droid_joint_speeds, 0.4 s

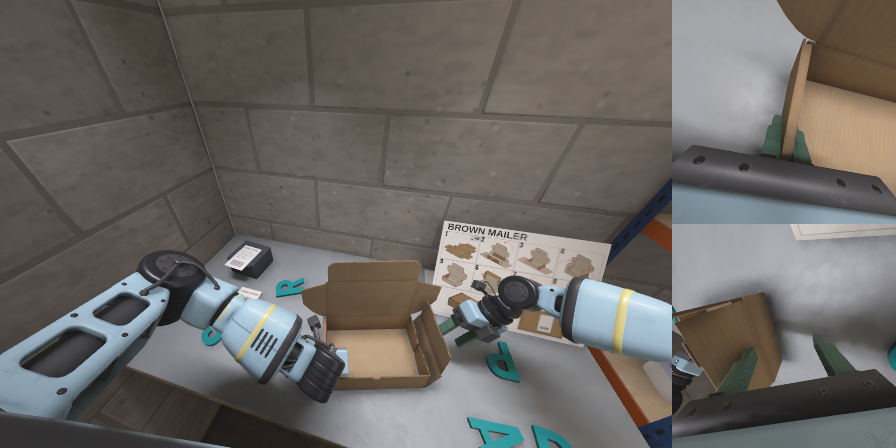R joints 84 54 -107 91 115 -51 12, 429 -247 81, -7 51 -86, 13 -85 -51, 78. L joints 80 17 -121 110 30 -78 123, 375 72 24, 51 7 -86, 14 -99 1, 9. Torso joints 518. Base. Camera 96 10 659, 81 9 -58, 11 -99 0

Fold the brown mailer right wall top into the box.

[0.00, -0.20, -0.11, 0.18, -0.16, 0.32, 0.33, 0.38, -0.01, 0.00, 0.00, -0.01, 0.00, 0.01, 0.00, 1.00, 0.002, 0.000, 0.000, 0.000]
